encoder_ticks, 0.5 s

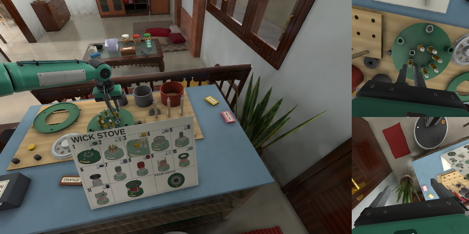R joints 164 71 -126 110 -57 115 -140, 390 -427 543, 0 0 -100, 0 100 0, 110. L joints 98 40 -116 81 99 -69 49, 679 290 149, 1 0 -100, -19 98 -1, 20. Torso joints 688. Base. Head 0 47. Camera 135 -1 678, 68 0 -73, 0 -100 0
3919,2857,611,3305,1401,3361,450,110,3160,2501,726,2972,3178,1259,2608,20,688,0,0,2048,2048,2582

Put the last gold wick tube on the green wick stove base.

3919,2855,611,3303,1402,3361,450,110,3197,2429,742,3009,3194,1226,2709,31,686,0,0,2048,2047,2581
